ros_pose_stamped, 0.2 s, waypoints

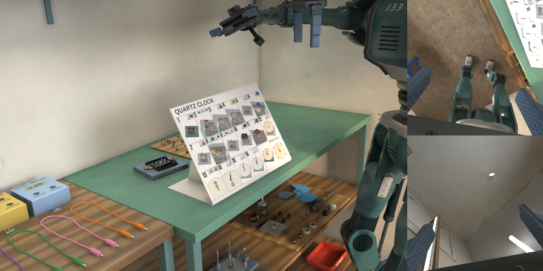R 546 -52 490, 45 90 -1, -81 40 43, 110. L 392 140 452, 0 0 -100, 0 -100 0, 110. Base. Camera 756 1162 571, -9 -94 -32, -99 11 -5
right_pose: {position: {x: 0.5461, y: -0.0524, z: 0.4898}, orientation: {x: -0.231, y: 0.670, z: 0.495, w: 0.503}}
right_gripper: {position: 0.1100}
left_pose: {position: {x: 0.3920, y: 0.1405, z: 0.4524}, orientation: {x: 1.000, y: 0.000, z: 0.000, w: 0.000}}
left_gripper: {position: 0.1100}
base: {forward: 0.0000, left: 0.0000, turn_left: 0.000}

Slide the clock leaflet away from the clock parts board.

right_pose: {position: {x: 0.6094, y: -0.0963, z: 0.4776}, orientation: {x: 0.015, y: 0.702, z: 0.520, w: 0.486}}
left_pose: {position: {x: 0.3920, y: 0.1404, z: 0.4522}, orientation: {x: 1.000, y: 0.000, z: 0.000, w: 0.000}}
base: {forward: 0.0000, left: 0.0001, turn_left: 0.000}
